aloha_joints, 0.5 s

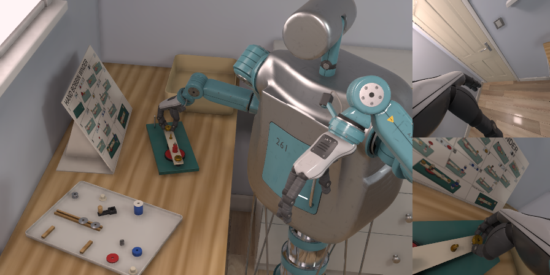R joints -37 6 70 111 29 -62 21, 42 -641 53, 0 1 -100, 25 -97 0, 17, tips 14 31 124, 24 64 126, 6 63 125. L joints 107 56 -52 116 84 -111 54, 425 267 504, 0 0 -100, -100 0 0, 96, tips 15 12 123, 21 -106 124, 4 -106 125. Torso joints 343. Base. Camera 1133 767 1188, -56 -62 -55, -76 65 5
[1.859, 0.970, -0.900, 2.019, 1.458, -1.933, 0.944, 1.00, 0.015, 0.012, 0.123, 0.021, -0.106, 0.124, 0.004, -0.106, 0.125, -0.641, 0.112, 1.216, 1.940, 0.512, -1.083, 0.370, 0.18, 0.014, 0.031, 0.124, 0.024, 0.064, 0.126, 0.006, 0.063, 0.125, 0.343, 0.000, 0.000, 0.000]

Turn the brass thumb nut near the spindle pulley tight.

[1.859, 0.969, -0.899, 2.019, 1.458, -1.934, 0.944, 1.00, 0.015, 0.012, 0.123, 0.021, -0.106, 0.124, 0.004, -0.106, 0.125, -0.099, 0.187, 1.223, 1.845, -0.380, -1.766, 1.213, 0.03, 0.018, 0.043, 0.121, 0.023, 0.057, 0.124, 0.006, 0.058, 0.123, 0.343, 0.000, 0.000, 0.000]
